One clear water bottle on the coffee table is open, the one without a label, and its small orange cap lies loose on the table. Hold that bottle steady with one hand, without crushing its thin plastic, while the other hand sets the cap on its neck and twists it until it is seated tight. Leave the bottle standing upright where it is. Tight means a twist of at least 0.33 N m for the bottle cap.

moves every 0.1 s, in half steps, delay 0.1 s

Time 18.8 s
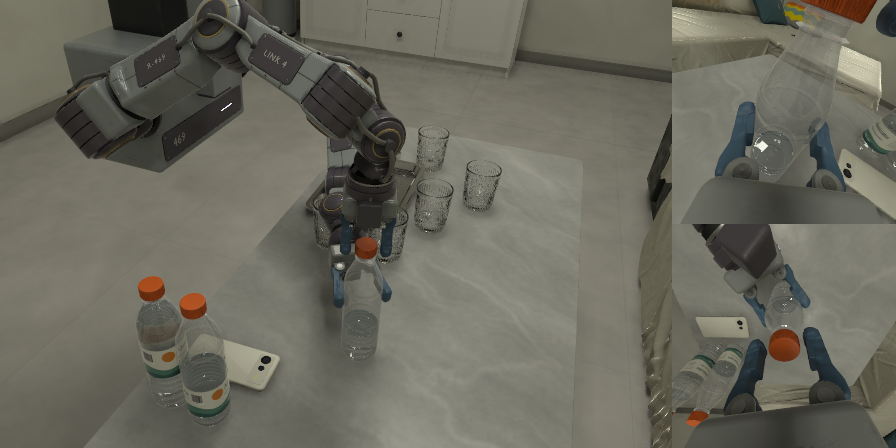C535 R516622407500600500600500495042e468553437 L517645405520521404402500479060e506596506

R500500500500500500460
hold
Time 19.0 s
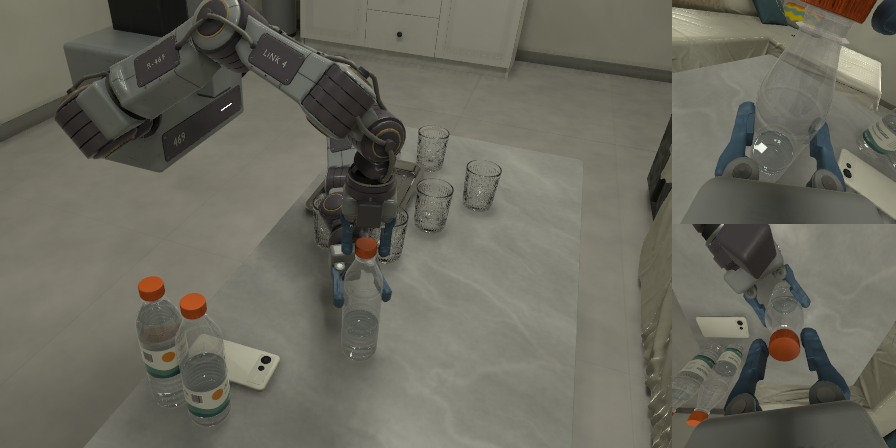C535 R516622407500600500600500495033e468553437 L517645405520521404402500479060e506596506

hold
hold
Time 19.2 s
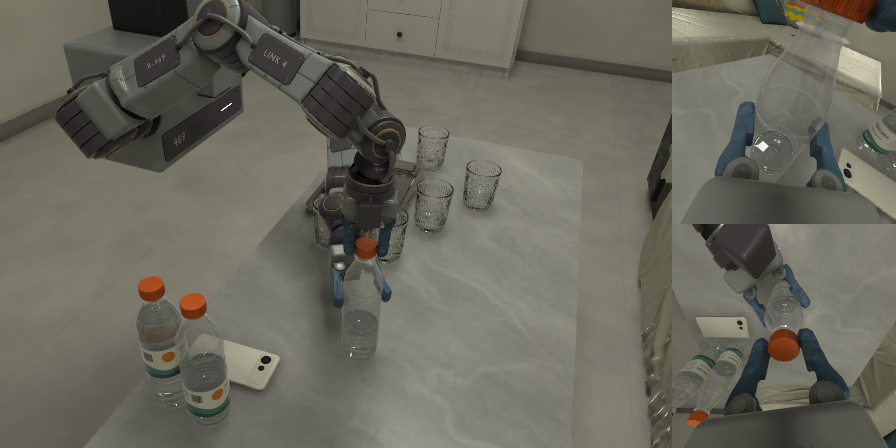C535 R516622407500600500600500495030e468553437 L517645405520521404402501479060e506596506

hold
hold
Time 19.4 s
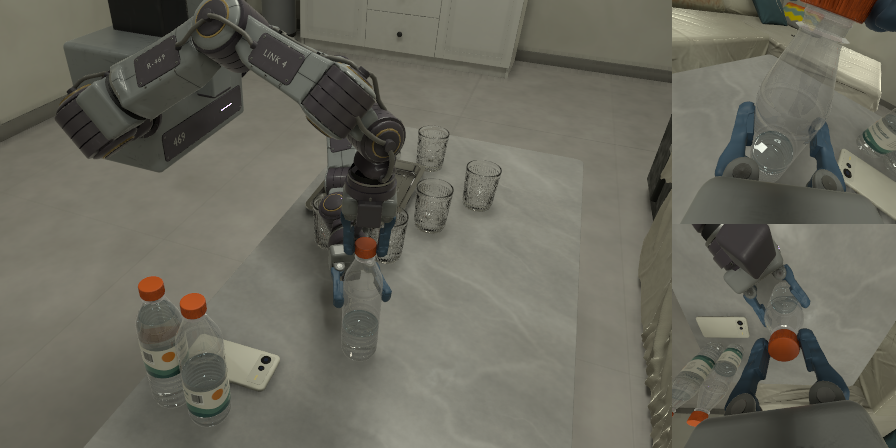C535 R516622407500600500600500495030e468553437 L517645405520521404402501479060e506596506

hold
hold
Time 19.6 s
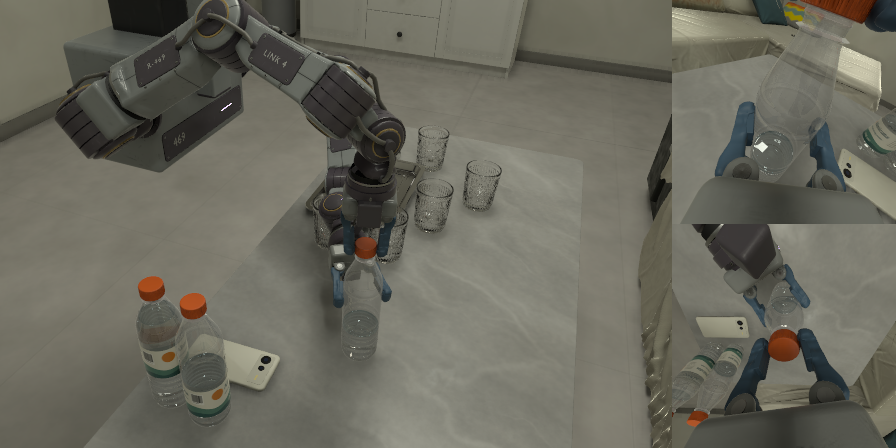C535 R516622407500600500600500495030e468553437 L517645405520521404402501479060e506596506

hold
R500500500500528500500
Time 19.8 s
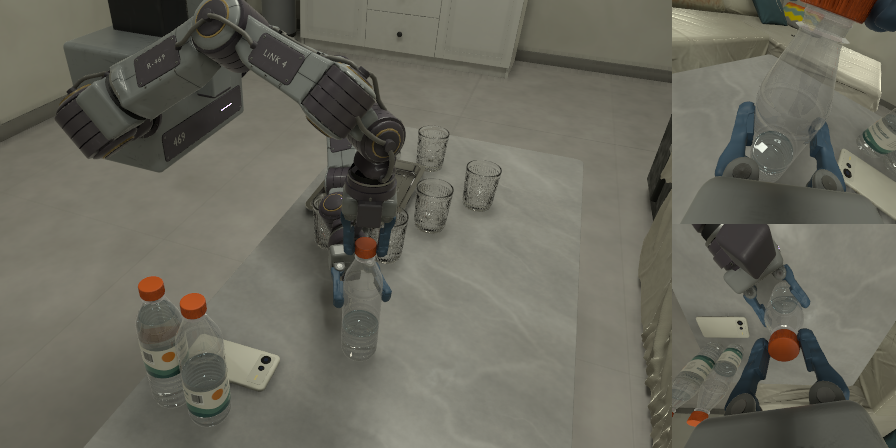C535 R516622407500600500600500495030e468553437 L517645405520521404402501479060e506596506

R500500500500558500500
R500500500500592500500
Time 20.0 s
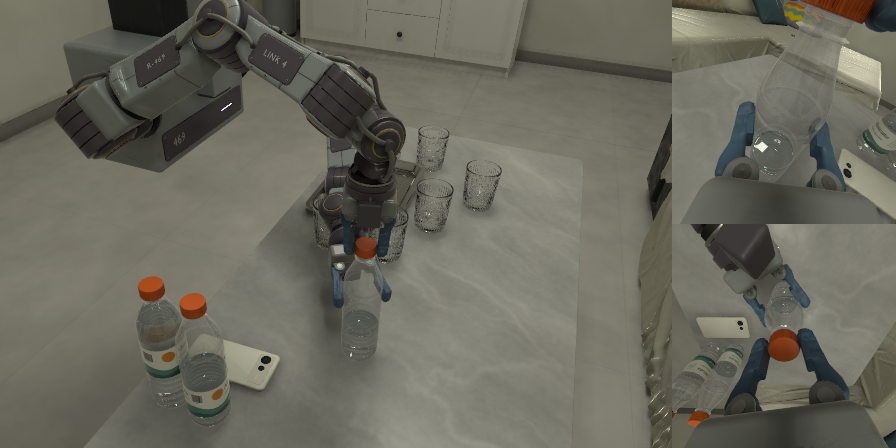C535 R516622407500600500600500491030e468553437 L517645405520521404402501479060e506596506

R498500499500614500500
R500500500500626500500
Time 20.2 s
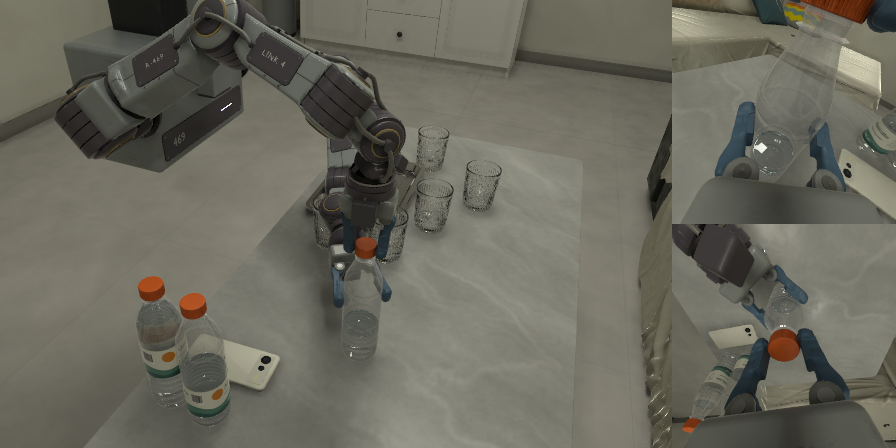C535 R516622407500600500595500468030e467552437 L517645405520521404402501479060e506596506

R500500500500632500500
R500500500500634500500
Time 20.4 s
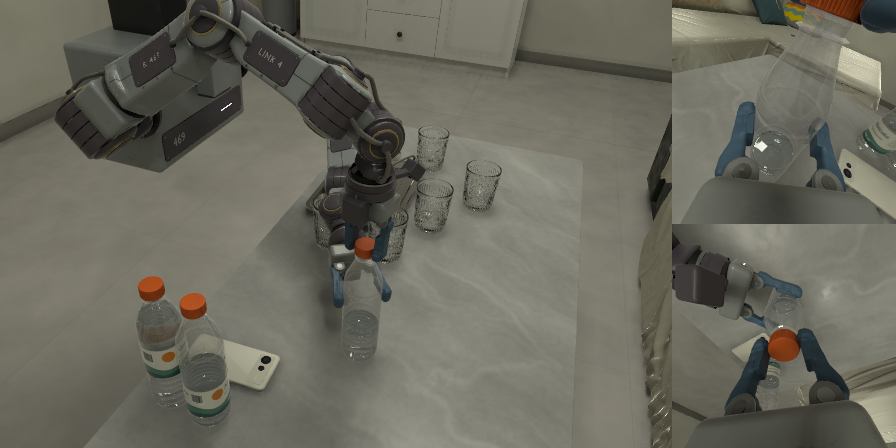C535 R516622407500600500576500435030e466550436 L516645405520521404402501479060e506596505

R500500500500634500500
R500500500499634502500
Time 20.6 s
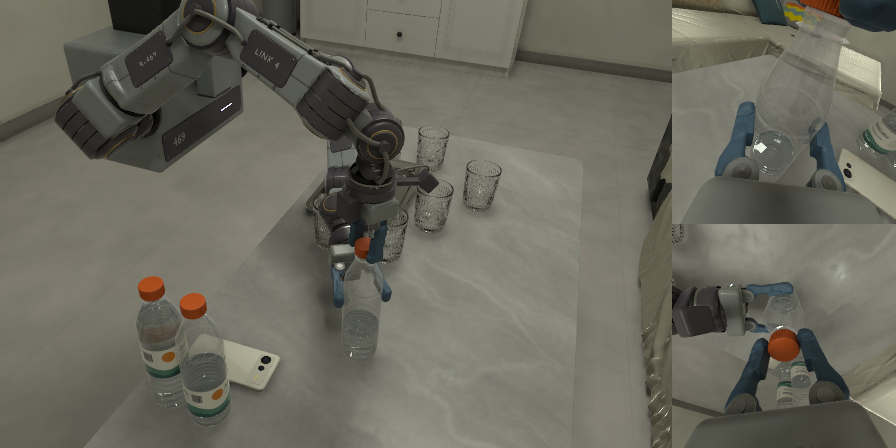C535 R516622407500600501545501411030e464549435 L517645405520521404402501479060e506596506

R500500500499634502500
R501500498497634501500
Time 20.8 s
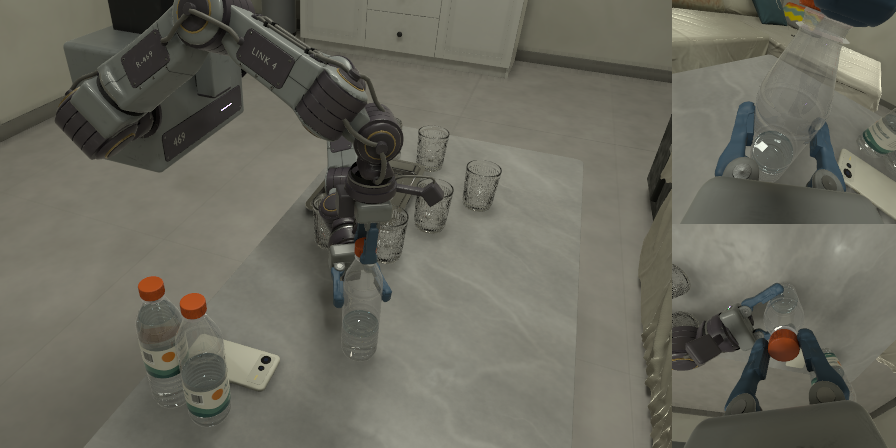C535 R516622407500600501507501400030e463547434 L517645405520521404402501479060e506596506

R499500497497632501500
R498500499497632501500
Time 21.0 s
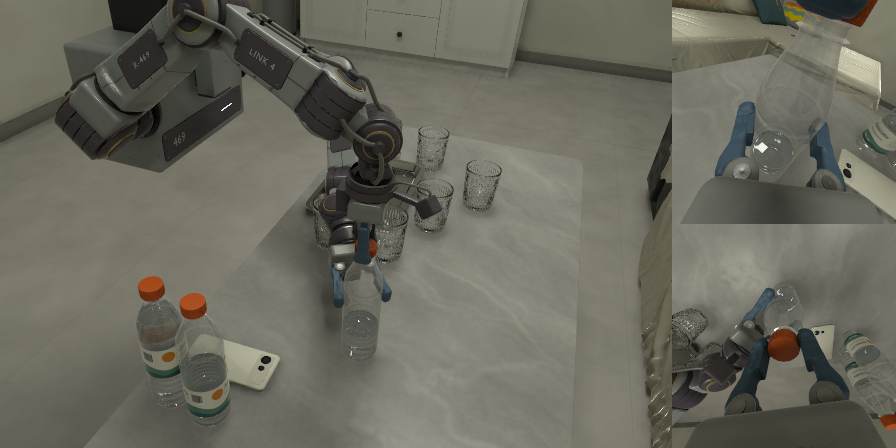C535 R516622407499600501467501406030e462546432 L517645405520521404402500479060e506596505

R498500499497634501500
R498500499499634502500
